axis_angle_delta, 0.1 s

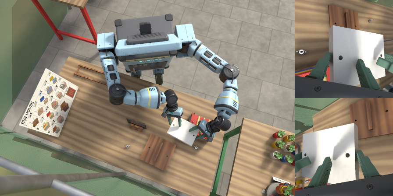R 517 130 233, 61 11 -79, -35 -85 -39, 55. L 595 239 233, 8 -62 -78, -70 -59 40, 55. Base. Camera 789 -34 1540, -34 0 -94, 11 99 -3

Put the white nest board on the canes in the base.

right position: 0.2 0.1 0.2; rotation: 0.74 -0.63 0.22 0.9; gripper: 5.3
left position: -0.3 -0.5 0.1; rotation: -0.44 0.45 -0.78 0.9; gripper: 5.4
base: 0.1 0.3 0.6
